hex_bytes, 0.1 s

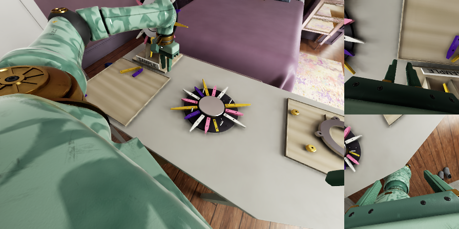R 280 198 -25, 0 100 0, 67 0 -74, 110. L -28 377 518, 0 100 -1, -78 0 62, 24. Base. Head 48 57. Camera 454, 0 84 54, 100 0 0

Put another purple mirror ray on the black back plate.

80080080080080080000085E9418168097FD7F4C79800800800800800
